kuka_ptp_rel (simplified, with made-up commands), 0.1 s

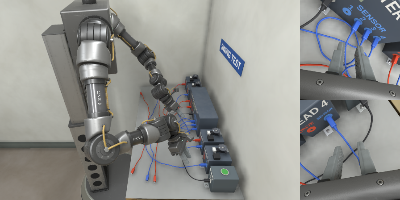R joints -9 42 -18 111 -25 -71 93, 401 -423 870, 41 -28 -87, -57 -82 0, 26. L joints 44 0 -97 80 -10 -68 125, 478 -106 870, 61 -19 -77, 12 -94 33, 19. Torso joints 917. Base. Camera 147 -963 1590, 13 82 -56, 98 -18 -3

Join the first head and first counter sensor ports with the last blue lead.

R: PTP_REL {A1 -0.20, A2 -0.34, A3 -1.09, A4 0.33, A5 2.68, A6 -2.39, A7 1.51}
L: PTP_REL {A1 -0.75, A2 0.37, A3 0.03, A4 0.62, A5 1.28, A6 -3.78, A7 0.79}
